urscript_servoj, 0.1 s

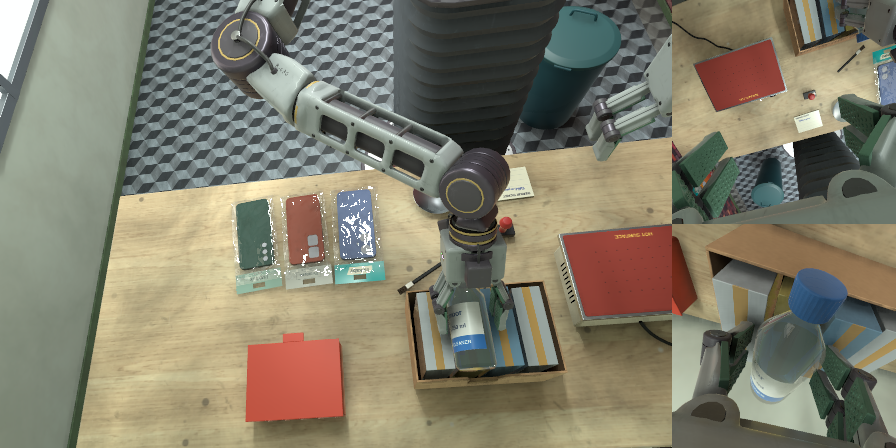R joints 72 34 -78 88 -133 72 -122, 735 -126 179, 55 -1 -84, 1 100 0, 74. L joints 107 30 -91 88 -76 98 -121, 584 86 396, 0 0 -100, 0 -100 0, 112. Torso joints 447. Camera 896 -257 897, -43 -9 -90, 5 99 -12
servoj([1.2518, 0.5862, -1.3688, 1.5392, -2.3219, 1.2485, -2.1347]) # right
rq_move(87) # right
servoj([1.8691, 0.5312, -1.5847, 1.5402, -1.3200, 1.7137, -2.1162]) # left
rq_move(0) # left
set_torso([0.447])

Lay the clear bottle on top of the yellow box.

servoj([1.2543, 0.5884, -1.3673, 1.5429, -2.3182, 1.2524, -2.1356]) # right
rq_move(28) # right
